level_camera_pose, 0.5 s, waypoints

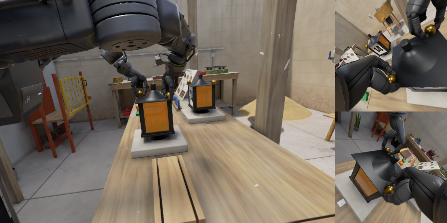R -2 119 626, 0 100 -1, -37 0 93, 19, tips 12 23 104, 20 54 105, 5 55 105, -8 33 55, -18 33 50. L -128 118 727, 0 100 0, -81 0 -59, 20, tips 13 -21 105, 20 -52 106, 6 -54 106, -8 -33 56, -18 -33 50. Base. Camera 339, -2 28 96, 100 8 0
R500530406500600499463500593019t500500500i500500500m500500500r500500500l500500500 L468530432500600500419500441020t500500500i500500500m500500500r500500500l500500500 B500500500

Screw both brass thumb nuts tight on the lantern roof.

R499530407499600500563500578002t502516495i498491497m500492497r500500496l501500497 L467530432499600500409500542003t502483495i498509497m499509496r500500498l501500498
